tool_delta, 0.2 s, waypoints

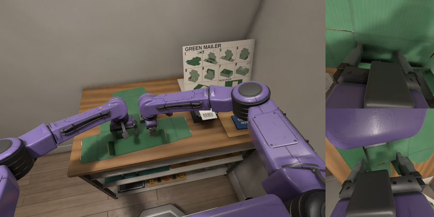R -65 658 416, -5 98 20, -26 -21 94, 92. L -184 687 382, 0 100 1, 98 0 20, 93. Base. Head -12 52. Camera 1482, 0 79 62, 100 0 0

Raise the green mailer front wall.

R501481478498500500502 L498498512500498502501 B500500500 E500497
